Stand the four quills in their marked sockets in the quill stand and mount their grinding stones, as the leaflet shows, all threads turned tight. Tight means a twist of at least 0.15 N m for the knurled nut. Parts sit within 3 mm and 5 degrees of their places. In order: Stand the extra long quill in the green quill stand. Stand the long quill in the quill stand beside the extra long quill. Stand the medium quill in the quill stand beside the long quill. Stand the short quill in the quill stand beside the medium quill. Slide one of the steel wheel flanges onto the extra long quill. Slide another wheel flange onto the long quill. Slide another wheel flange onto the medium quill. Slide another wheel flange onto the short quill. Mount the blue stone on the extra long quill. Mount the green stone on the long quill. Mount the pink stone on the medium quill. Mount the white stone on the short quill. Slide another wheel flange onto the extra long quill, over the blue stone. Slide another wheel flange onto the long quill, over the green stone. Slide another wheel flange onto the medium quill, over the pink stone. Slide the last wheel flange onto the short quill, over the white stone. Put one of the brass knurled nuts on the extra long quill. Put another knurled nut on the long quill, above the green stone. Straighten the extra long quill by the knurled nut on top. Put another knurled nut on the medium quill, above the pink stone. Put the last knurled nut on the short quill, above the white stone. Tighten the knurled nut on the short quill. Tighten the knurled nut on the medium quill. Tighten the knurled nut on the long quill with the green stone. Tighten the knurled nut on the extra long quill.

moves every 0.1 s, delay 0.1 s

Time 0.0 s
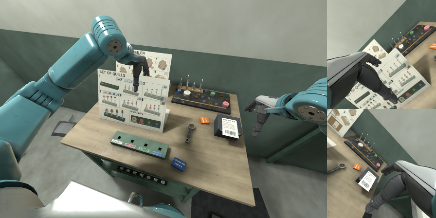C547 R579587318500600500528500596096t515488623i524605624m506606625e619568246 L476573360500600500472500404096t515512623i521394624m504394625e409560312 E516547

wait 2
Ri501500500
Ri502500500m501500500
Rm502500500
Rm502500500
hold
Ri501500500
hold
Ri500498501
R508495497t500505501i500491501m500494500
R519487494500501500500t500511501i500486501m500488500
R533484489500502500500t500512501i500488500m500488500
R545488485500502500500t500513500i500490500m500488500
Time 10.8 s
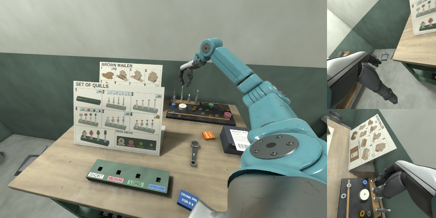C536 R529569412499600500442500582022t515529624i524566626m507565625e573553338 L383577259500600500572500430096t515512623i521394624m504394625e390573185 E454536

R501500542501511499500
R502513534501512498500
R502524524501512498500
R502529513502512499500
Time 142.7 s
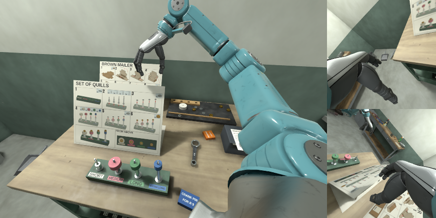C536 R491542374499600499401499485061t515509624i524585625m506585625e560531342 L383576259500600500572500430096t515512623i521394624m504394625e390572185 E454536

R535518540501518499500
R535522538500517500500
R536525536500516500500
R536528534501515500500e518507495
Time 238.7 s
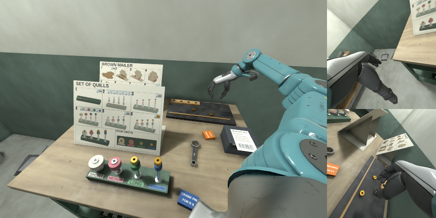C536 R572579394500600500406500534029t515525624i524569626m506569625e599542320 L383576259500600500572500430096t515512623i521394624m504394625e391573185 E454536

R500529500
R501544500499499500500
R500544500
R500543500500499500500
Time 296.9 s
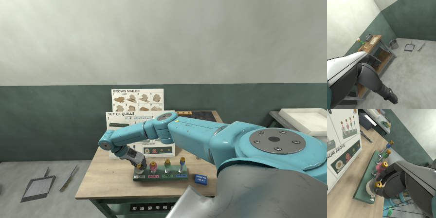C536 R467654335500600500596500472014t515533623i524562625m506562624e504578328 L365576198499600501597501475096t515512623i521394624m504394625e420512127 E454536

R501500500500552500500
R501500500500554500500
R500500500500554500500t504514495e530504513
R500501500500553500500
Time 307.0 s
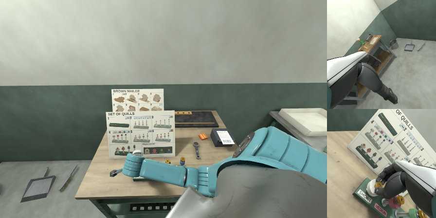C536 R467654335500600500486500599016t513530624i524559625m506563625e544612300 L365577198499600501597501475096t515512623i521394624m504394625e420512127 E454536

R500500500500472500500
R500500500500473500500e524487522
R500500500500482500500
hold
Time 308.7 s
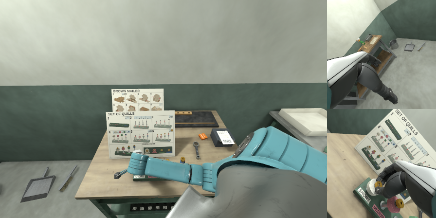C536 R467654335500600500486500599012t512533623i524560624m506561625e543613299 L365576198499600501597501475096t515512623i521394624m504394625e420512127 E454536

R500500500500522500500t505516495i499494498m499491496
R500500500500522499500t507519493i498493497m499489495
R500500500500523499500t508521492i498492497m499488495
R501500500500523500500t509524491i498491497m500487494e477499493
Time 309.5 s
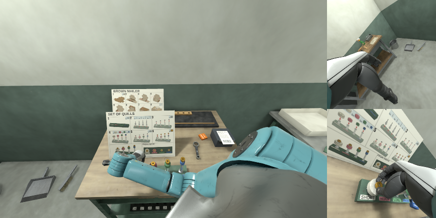C536 R467654335499600500549500587011t509535623i524558624m505562625e524613290 L365577198499600501597501475096t515512623i521394624m504394625e420512127 E454536

R501500500500513499500
R501500499500505500500t512523491m500486493
R500500500500497500500
hold
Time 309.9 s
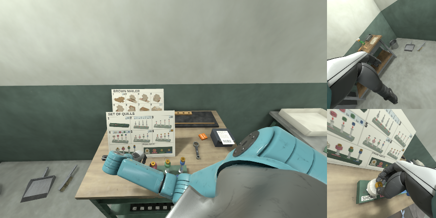C536 R467654335500600500557500582010t509535623i525558624m505562625e521613290 L365577198499600501597501475096t515512623i521394624m504394625e420512127 E454536

Rt514523490i497491496
hold
hold
R500500500500499500500t508513496i498495498m500492497
R501500500500498500500t500501500i500499500m500499500
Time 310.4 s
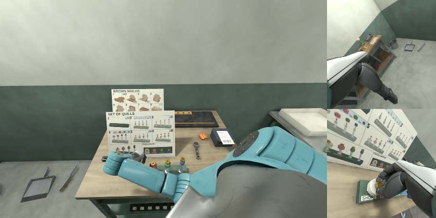C536 R466654335500600500556500583011t511535623i524559624m505562625e521613290 L365577198499600501597501475096t515512623i521394624m504394625e420512127 E454536

Rt499499500i500501500m500501500
Rt500499500i500501500m500501500
Rt501499500i500502500m500502500
R500500500t501498500i500503500m500502500
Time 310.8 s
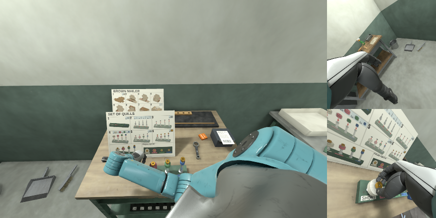C536 R467654335500600500554500584016t509532623i525561624m505564625e522613290 L365577198499600501597501475096t515512623i521394624m504394625e420512127 E454536

Ri500503500m500503500
R500498500t503494500i500507500m500504499
R500496500500499500500t504494501i500505501m501503500
R499489501500495500500t504496501i499504501
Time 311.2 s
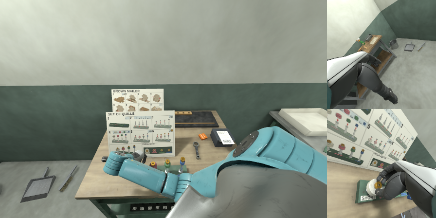C536 R467654335500600500554500584024t511528623i525566624m505567625e522613290 L365577198499600501597501475096t515512623i521394624m504394625e420512127 E454536

R498483502500490500500t503498501
R496484506500480500500
R494489509500471501500
R493493512500467500500
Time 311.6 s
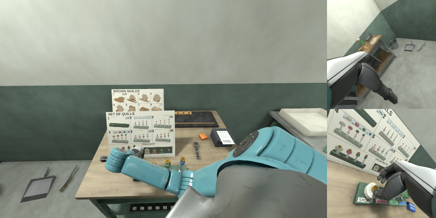C536 R465647337500600500529500596029t515525624i524568625m506568625e528613294 L365577198499600501597501475096t515512623i521394624m504394625e420512127 E454536

R492495513500467500500e525495524
R491496514500467501500
R491497514500466501500
R491498513500466500500
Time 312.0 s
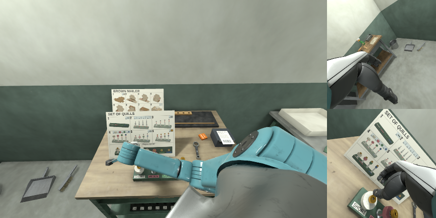C536 R461646343500600501480499598029t515525624i524568625m506568625e538610304 L365577198499600501597501475096t515512623i521394624m504394625e420512127 E454536

R491498513500466500500
R491498514499466501500
R491497514499467501500
R491497515500467501500
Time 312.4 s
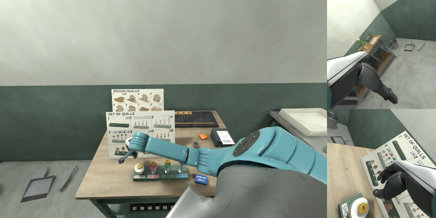C536 R458645348500600500435500576029t515525624i524568625m506568625e545604315 L365577198499600501597501475096t515512623i521394624m504394625e420512127 E454536

R491498514500466501500
R493497515499466500500
R495496515499466500500
R501494511499467501500
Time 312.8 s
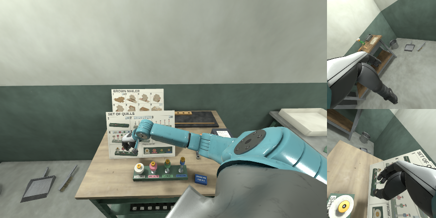C536 R455644354501600500406501535029t515525624i524568625m506568625e546595326 L365577198499600501597501475096t515512623i521394624m504394625e420512127 E454536

R508494506499467501500
R513495500500466501500
R514497495500466501500
R514498492500466500500
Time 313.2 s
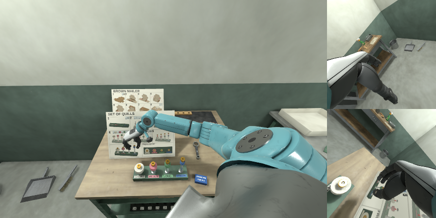C536 R459642355499600500401499487029t515525624i524568625m506568625e548588332 L365577198499600501597501475096t515512623i521394624m504394625e420512127 E454536

R514498491500466500500
R513498491500466500500
R513498490499466499500
R513498490500466499500
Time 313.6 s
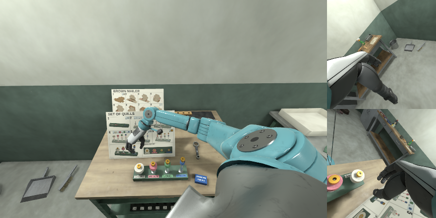C536 R465641351499600500419499441029t515525624i524568625m506568625e544586334 L365577198499600501597501475096t515512623i521394624m504394625e420512127 E454536

R513499491500466500500
R513499491500466500500
R513499490500466499500
R513499490500466499500
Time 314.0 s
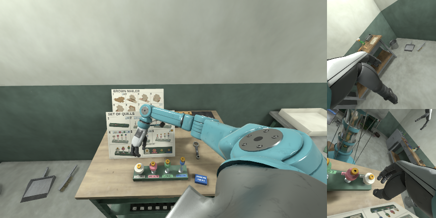C536 R471640346499600500458499409029t515525624i524568625m506568625e537584335 L365577198499600501597501475096t515512623i521394624m504394625e420512127 E454536

R513499491500467499500
R513498491500467500500
R513499490500466500500
R513499490501466500500e491494503
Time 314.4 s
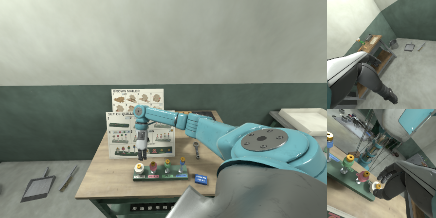C536 R476640342499600499506499400029t515525624i524568625m506568625e532582336 L365577198499600501597501475096t515512623i521394624m504394625e420512127 E454536

R512499490501466499500e493488506
R512499491500467499500e495484508
R513500491500467500500e497483509
R514502490500467500500e497482509
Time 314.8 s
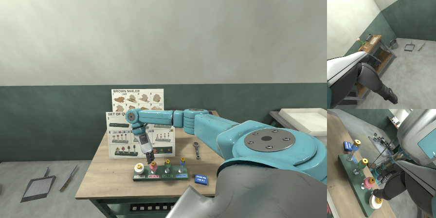C536 R482640338499600500553501415029t515525624i524568625m506568625e530576339 L365577198499600501597501475096t515512623i521394624m504394625e420512127 E454536

R513504490500468499500e495484507
R509508493500474499500e493490503
R505512497500481500500e493498500
R502509499500489500500
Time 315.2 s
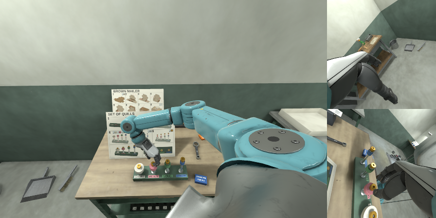C536 R486643336500600500582500442029t515525624i524568625m506568625e528572341 L365577198499600501597501475096t515512623i521394624m504394625e420512127 E454536

hold
hold
hold
hold
R500506500t500503500i500498500m500497500
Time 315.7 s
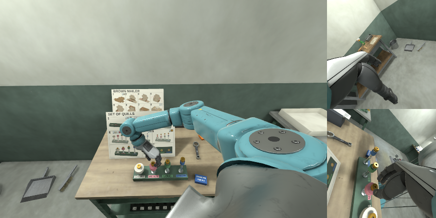C536 R486644335500600500584500445029t515525624i524568625m506568625e528572340 L365577198499600501597501475096t515512623i521394624m504394625e420512127 E454536

R500512500t501504500i500499500m500498500
R500513500t501513497i499494499m500494498
R500510500t500502500i500499500m500499500
Rt500506498i500497499m500497499
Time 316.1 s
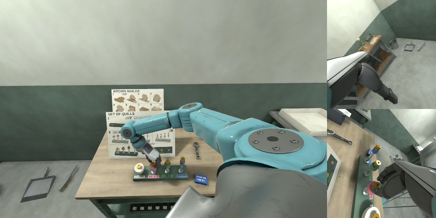C536 R486648335500600500584500445017t515532623i523565625m506564624e527574339 L365577198499600501597501475096t515512623i521394624m504394625e420512127 E454536

Rt500496501i501501500m500501501
Rt500496501
Rt500495502i500501501
Rt500497501
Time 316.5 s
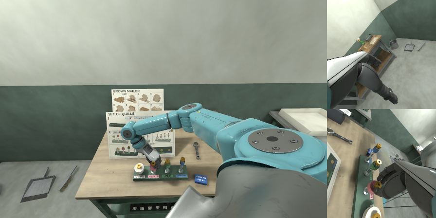C536 R486649335500600500584500445023t515528625i524566625m506565625e527574339 L365577198499600501597501475096t515512623i521394624m504394625e420512127 E454536

Rt500499500
Rt500505500i500497500m500497500
R500500500500501500500t500504499i500499500m500499500
Rt501509498i500496499m500497499
R500501500500503500500t501515496i499493498m500494498
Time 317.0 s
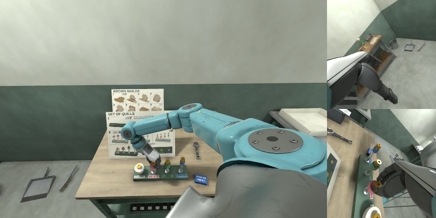C536 R486649335500600500583500444019t515530624i524564626m506563625e527574339 L365577198499600501597501475096t515512623i521394624m504394625e420512127 E454536

R500500500500507500500t502518494i499491497m500491497
R500500500499525500500
R500500500500544500500i499491498
R501500501500554500500
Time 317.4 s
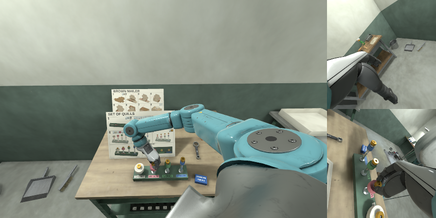C536 R486649335500600500559500419014t515534624i524563625m507562625e531576339 L365577198499600501597501475096t515512623i521394624m504394625e420512127 E454536

R501500500500555501500e538499503
R501500500500555501500i498492497
R500500500500556500500
R500500500499556500500
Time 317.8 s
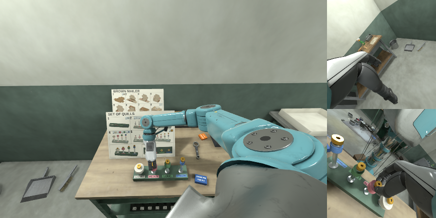C536 R486649335500600501481501402014t515534624i524562625m507562625e548575340 L365577198499600501597501475096t515512623i521394624m504394625e420512127 E454536

R500500500499556501500e548489495
R500500500500555501500
R501501500500553500500
R501500499500546501500
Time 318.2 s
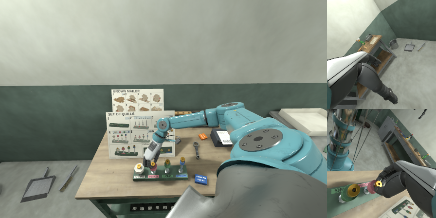C536 R486649336501600500416501446014t515534624i524562625m507562625e566570337 L365577198499600501597501475096t515512623i521394624m504394625e420512127 E454536

R500500498500538501500
R500500498500534501500e518499492
R500500498500533501500e516510487
R499500498500534500500e516520482
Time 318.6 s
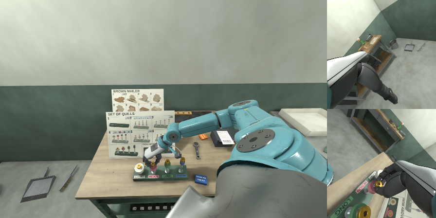C536 R486649335500600500400500496014t515533624i524562625m507562625e575570334 L365577198499600501597501475096t515512623i521394624m504394625e420512127 E454536

R499500499500536500500e513528477
R499501499500541500500
R500501500500548500500
R500500501501554500500
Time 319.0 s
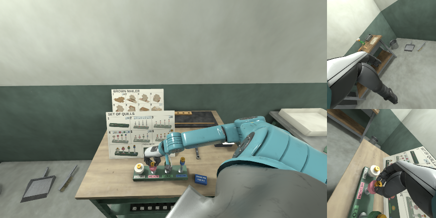C536 R486649335500600499415501552014t515534624i524562625m507562625e578583324 L365577198499600501597501475096t515512623i521394624m504394625e420512127 E454536

R500500501501557500500t504516495
R500500500501557500500
R500500499500556499500
R500500499500556499500
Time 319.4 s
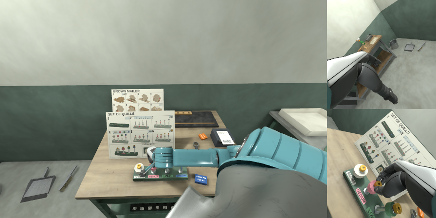C536 R486649336499600500471500596014t515533624i524562625m507562625e570599312 L365577198499600501597501475096t515512623i521394624m504394625e420512127 E454536

R499500499500556499500e441530471
R499500499500552499500
R498499500500543499500e443519460
R498499500500537499500e440516443
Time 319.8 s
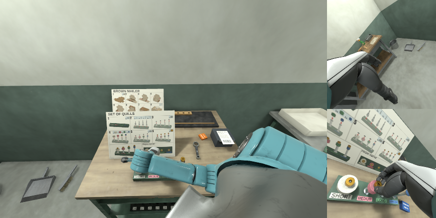C536 R486649336498600500546500589014t516533624i524562625m507562625e548612299 L365577198499600501597501475096t515512623i521394624m504394625e420512127 E454536

R500501497499530499500e447507450
R501501496499516498500
R500500498500505499500
hold
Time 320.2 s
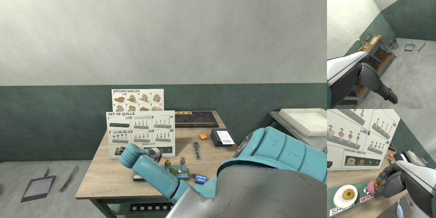C536 R486649336500600500573500568014t516533624i524562625m507562625e529616281 L365577198499600501597501475096t515512623i521394624m504394625e420512127 E454536

hold
hold
hold
R499500499
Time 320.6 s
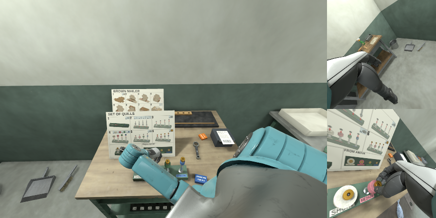C536 R486649335499600500573500568014t516533624i524562625m507562625e529616281 L365577198499600501597501475096t515512623i521394624m504394625e420512127 E454536

hold
hold
R499500500500499500500t502513496i499494498m499494497
R499500500500497500500t501505499i499497500m500497499
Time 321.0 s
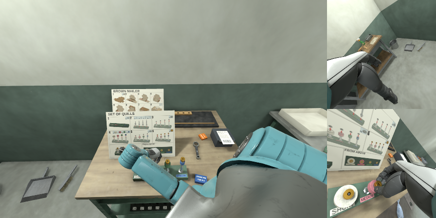C536 R486649335500600500573500568014t516533624i524562625m506562625e529616281 L365577198499600501597501475096t515512623i521394624m504394625e420512127 E454536

R500500500500493500500t500499500i500501500m500501500
R500500500500486500500t500499500
R501500501500470500500t500499500i500502500m500502500
R501500501500454500500t500499500m500502500
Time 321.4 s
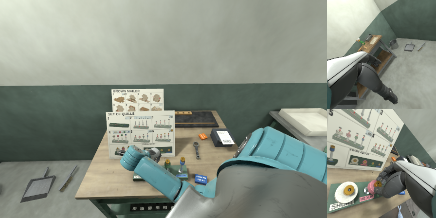C536 R486649335500600500554500584018t516531624i524564625m506563625e536617282 L365577198499600501597501475096t515512623i521394624m504394625e420512127 E454536

R501500500500446500500i500501500
R500500500500444500500i500499500
R500500500500444500500i500499500e562479533
R500500500499444501500
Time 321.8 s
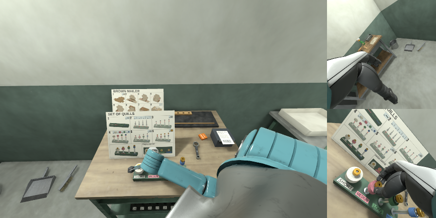C536 R486649335501600500477500597019t516530624i524564625m506565625e561612291 L365577198499600501597501475096t515512623i521394624m504394625e420512127 E454536

R500500500499444501500
R500499500499444501500t500499500
R500500499499444501500i500501500
R500499500499445501500
